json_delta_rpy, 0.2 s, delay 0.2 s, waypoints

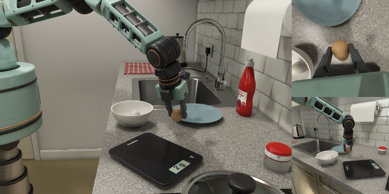R 333 -690 61, 31 -5 -95, 13 -99 10, 40. Camera -301 -1117 387, 70 63 -32, 67 -74 0

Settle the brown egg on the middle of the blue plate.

{"arm": {"position": {"x": 149.7, "y": 22.4, "z": -18.8}, "rotation": {"roll": -0.2, "pitch": -0.9, "yaw": -14.0}, "grip": 0.47}}
